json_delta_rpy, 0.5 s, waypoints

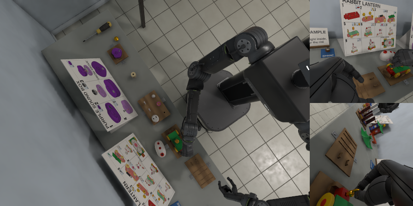R 513 64 829, 38 1 -93, 27 96 12, 0, tips 11 37 104, 15 43 105, 5 38 53, -8 36 47, -18 35 42. L 435 286 927, -24 -72 -65, -97 14 20, 21, tips 13 -16 105, 13 -63 106, 5 -36 62, -9 -34 55, -18 -33 50. Base. Camera 559 -168 2058, -5 -7 -100, -82 57 1

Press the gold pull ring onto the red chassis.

{"right": {"position": {"x": -0.4, "y": 0.1, "z": -11.1}, "rotation": {"roll": 0.0, "pitch": -0.1, "yaw": -0.1}, "thumb": {"thumb_x": 2.2, "thumb_y": 7.5, "thumb_z": -2.7}, "index": {"index_x": 0.7, "index_y": -8.8, "index_z": -3.4}, "middle": {"middle_x": 0.0, "middle_y": -0.5, "middle_z": 0.4}, "ring": {"ring_x": -0.2, "ring_y": -0.4, "ring_z": 0.4}, "little": {"little_x": 0.6, "little_y": -0.7, "little_z": 0.5}}, "left": {"position": {"x": 0.1, "y": -0.1, "z": 0.0}, "thumb": {"thumb_x": 0.1, "thumb_y": 0.3, "thumb_z": 0.0}, "index": {"index_x": 0.0, "index_y": 0.6, "index_z": 0.0}, "middle": {"middle_x": 0.0, "middle_y": 0.0, "middle_z": -0.2}, "little": {"little_x": 0.4, "little_y": 0.0, "little_z": 0.0}}, "base": {"forward": 0.0, "left": 0.2, "turn_left": 0.0}}
